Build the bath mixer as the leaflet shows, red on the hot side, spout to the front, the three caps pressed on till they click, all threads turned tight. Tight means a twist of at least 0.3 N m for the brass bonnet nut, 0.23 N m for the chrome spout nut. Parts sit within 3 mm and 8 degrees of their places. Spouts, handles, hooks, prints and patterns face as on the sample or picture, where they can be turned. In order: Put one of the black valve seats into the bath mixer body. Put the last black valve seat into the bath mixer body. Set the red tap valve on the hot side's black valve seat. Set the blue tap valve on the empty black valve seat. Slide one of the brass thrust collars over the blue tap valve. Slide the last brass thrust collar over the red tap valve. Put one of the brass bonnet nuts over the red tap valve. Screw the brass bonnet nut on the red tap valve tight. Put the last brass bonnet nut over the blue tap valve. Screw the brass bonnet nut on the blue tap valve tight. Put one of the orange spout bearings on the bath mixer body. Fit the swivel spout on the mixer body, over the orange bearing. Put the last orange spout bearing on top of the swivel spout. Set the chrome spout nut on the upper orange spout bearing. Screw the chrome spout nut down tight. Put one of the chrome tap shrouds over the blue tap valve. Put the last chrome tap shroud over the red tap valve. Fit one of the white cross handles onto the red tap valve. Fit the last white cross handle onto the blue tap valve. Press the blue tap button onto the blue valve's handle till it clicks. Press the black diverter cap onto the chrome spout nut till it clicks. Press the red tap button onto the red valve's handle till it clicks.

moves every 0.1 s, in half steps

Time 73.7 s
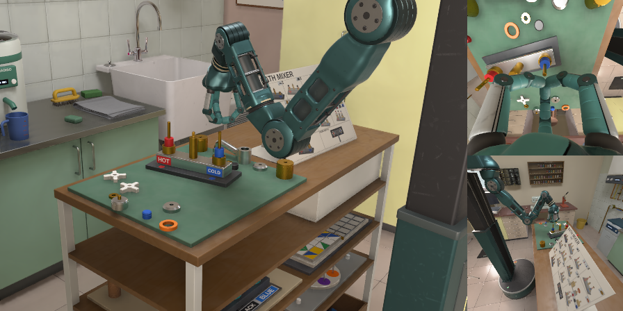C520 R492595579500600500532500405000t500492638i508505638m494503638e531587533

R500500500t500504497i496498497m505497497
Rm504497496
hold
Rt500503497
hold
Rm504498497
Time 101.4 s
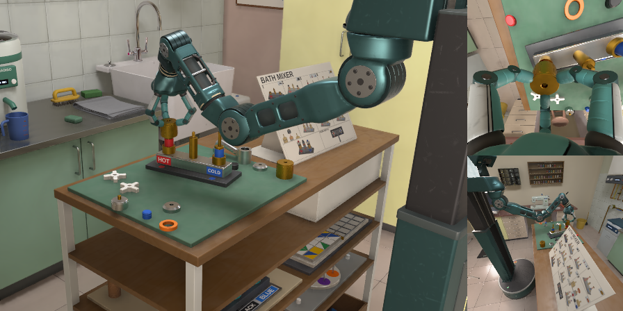C520 R456603597498600502532502405040t500471637i524514636m476514636e505585548

R500522500i484488489m516488489
R500534500i484488489m516488489
R502536501i484488489m516488489
R502528501t500513492i484488489m516488489
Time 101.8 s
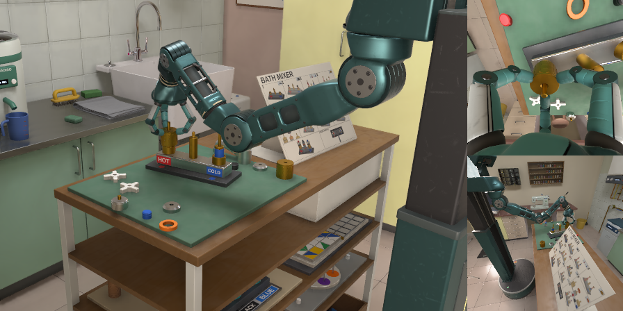C520 R456610597498600502532502405040t500471637i524514636m476514636e507589546

R500516500i484488489m516488489
R501512498i484488490m516488490
Ri484488490m515488491
Ri484488490m515488491
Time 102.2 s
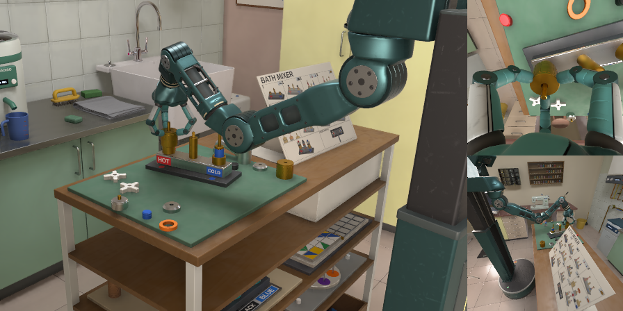C520 R456610597497600502532503405041t500471637i525514636m476514635e508590546

Ri484488490m515488491
R500508500i484488490m515488491
R500502500i484488490m515488491
R498498499i484488490m515488491
R499498497i484488489m515488490
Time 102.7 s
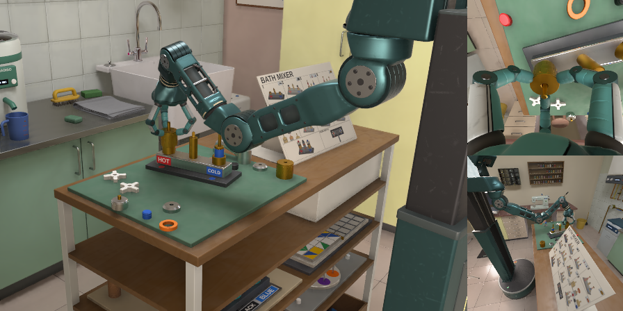C520 R456609597498600501532502405040t500471637i524514636m476514636e507589546

Ri484488490m515488490
Ri484488490m515488490
Ri484488490m515488490
Ri484488489m515488489
Ri485488489m515488489
R498502499i485488489m515488489
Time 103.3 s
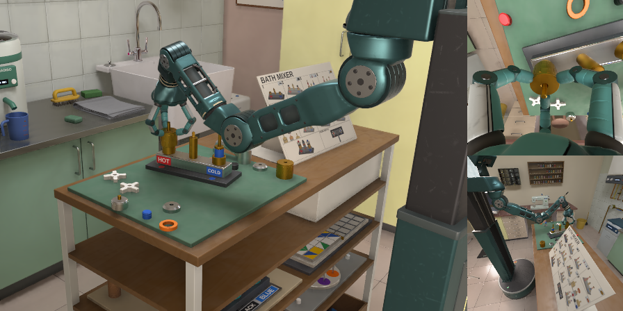C520 R456609596498600501532502405040t500471637i524514636m476514636e507589546

R498510499i485488489m515488489
R500514500i485487490m515488490
Ri485487489m515488490
Ri484487489m514488491
